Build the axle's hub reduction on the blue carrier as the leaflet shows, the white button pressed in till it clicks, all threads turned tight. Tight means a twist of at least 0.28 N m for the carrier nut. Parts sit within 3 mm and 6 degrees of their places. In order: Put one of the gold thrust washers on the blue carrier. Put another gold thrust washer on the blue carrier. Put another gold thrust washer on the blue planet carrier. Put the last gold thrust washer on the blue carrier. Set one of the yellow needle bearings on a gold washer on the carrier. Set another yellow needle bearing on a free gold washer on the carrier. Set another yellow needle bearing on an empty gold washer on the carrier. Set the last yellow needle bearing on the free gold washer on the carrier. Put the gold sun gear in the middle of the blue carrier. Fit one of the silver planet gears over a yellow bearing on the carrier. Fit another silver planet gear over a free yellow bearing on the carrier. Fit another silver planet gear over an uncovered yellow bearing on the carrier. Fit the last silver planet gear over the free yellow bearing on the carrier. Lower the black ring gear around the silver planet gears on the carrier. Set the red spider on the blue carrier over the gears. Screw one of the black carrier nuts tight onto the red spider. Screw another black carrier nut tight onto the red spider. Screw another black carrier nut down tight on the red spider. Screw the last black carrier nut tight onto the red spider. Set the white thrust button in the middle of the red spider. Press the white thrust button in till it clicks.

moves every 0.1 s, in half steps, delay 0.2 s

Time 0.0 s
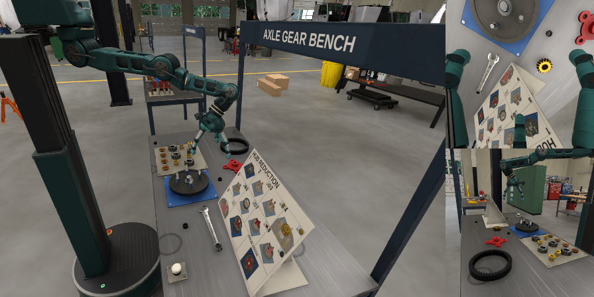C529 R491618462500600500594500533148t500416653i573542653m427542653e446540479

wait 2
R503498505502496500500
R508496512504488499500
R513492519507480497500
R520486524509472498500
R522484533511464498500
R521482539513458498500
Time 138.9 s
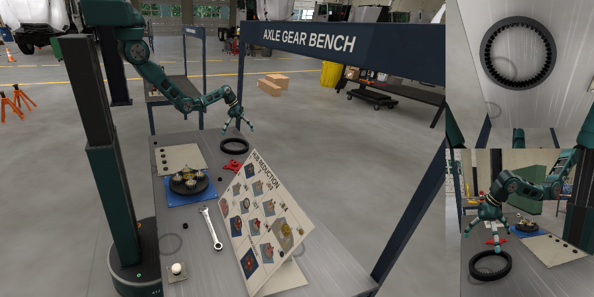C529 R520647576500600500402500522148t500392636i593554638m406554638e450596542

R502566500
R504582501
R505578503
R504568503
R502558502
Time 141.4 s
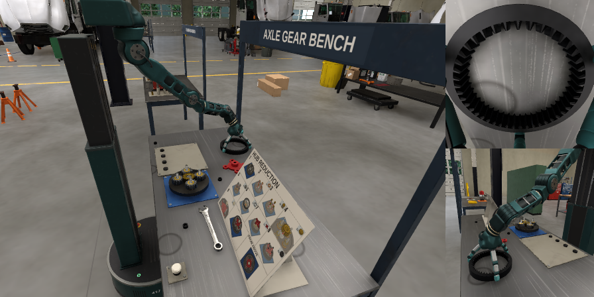C529 R521677577500600500403500522148t500401642i586550642m414550642e457589546

hold
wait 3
R500494500
R500486500
R500474500
R502460500
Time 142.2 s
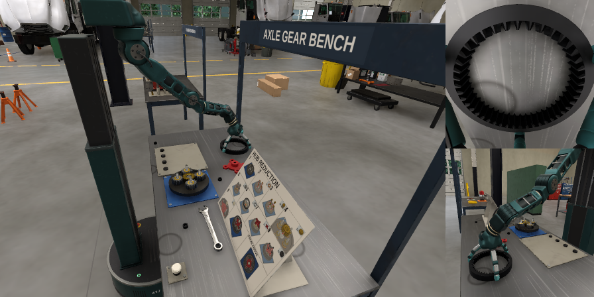C529 R521677576499600500403500522148t500401642i586549642m414550642e455591545

R502438498
R496414489
R476422458500508498500
R459438429500514498500
R445458407500516500500
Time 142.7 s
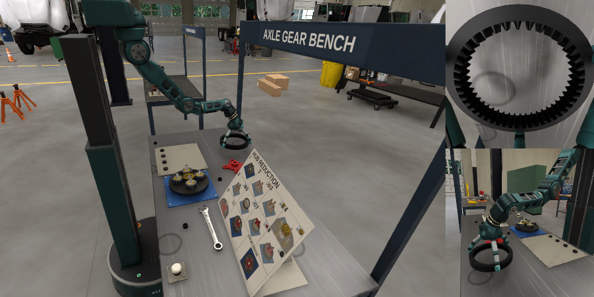C529 R519663573500600500403500524148t500401642i586549642m414550642e448599539

R447458406502516498500
R445462405500516500500
R445464405500518500500
R447466408500518500500
R447468406500516500500
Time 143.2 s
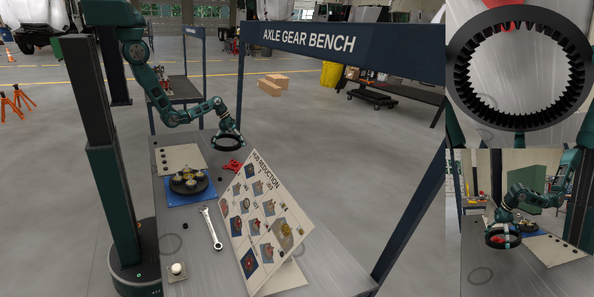C529 R504656548500600500408500539148t500401642i586549642m414549642e431611523

R447466406498516498500t500538510i450470511
R446466404498518498500i450470511
R445466405500518500500i450470511m549471511
R445470405500516500500i450470511m549471511
R445474405498516500500i450469511m549471511
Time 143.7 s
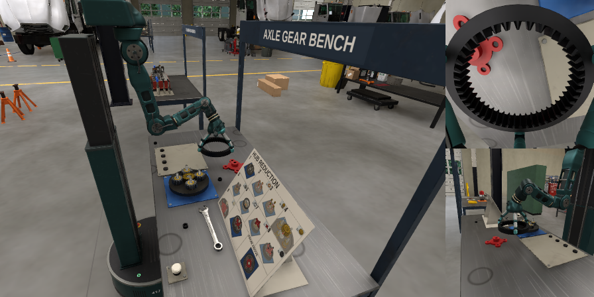C529 R490650522500600501415499553148t500401642i586549642m414550642e415615513

R444480405498516500500i450469511m549471511
R444484405498516500500i450469511m549471511
R444488403498518500500i450469511m549471511
R446490404498518500500i450469511m549471511
R445490405498516500500i450469511m549471511
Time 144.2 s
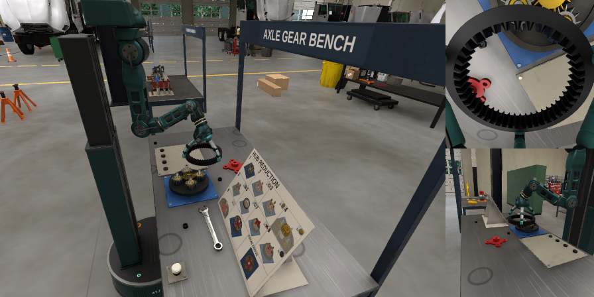C529 R475648496500600501424499565148t500401642i586549642m414549642e400615510

R444490403498516500500i450469511m549471511
R449490410498516500500i450469511m549471511
R466490444498510500500i450469511m549471511
R489490482i450469511m549471511
Ri450469511m549471511
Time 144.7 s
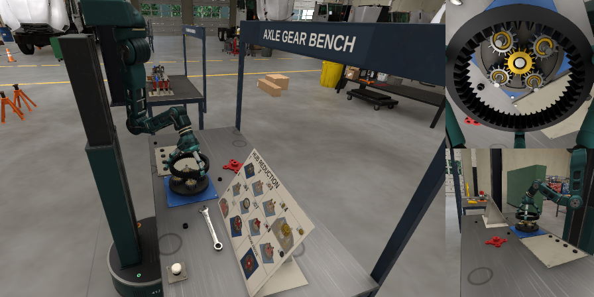C529 R461648474500600501434499575148t500401642i586549642m414549642e396614516

Ri451469511m549471511
Ri451469511m549471511
Ri451469511m549470511
R500502498498502500500i451469511m548470511
R500528500498504500500i451469511m548470511
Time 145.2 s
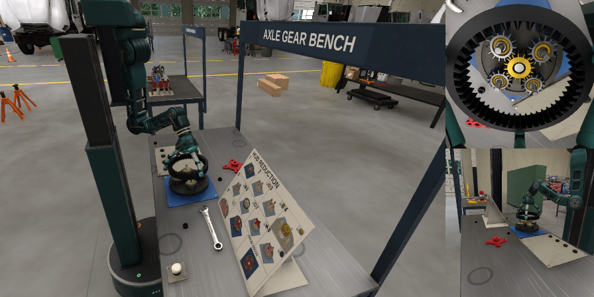C529 R462648474499600500434499575148t500401642i586549642m414549642e396614516

R500544502500504500500i451469511m548470511
R500542502i451469511m548470511
R500532500500502498500i449470511m551471511
R498524500
R498520500
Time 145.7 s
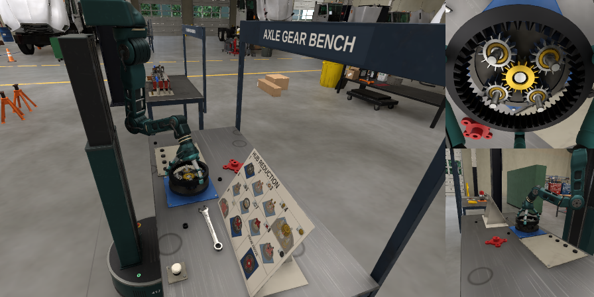C529 R462659474499600500436499577148t500401642i586550642m414549642e393614517

R496530501
R496532501
hold
hold
hold
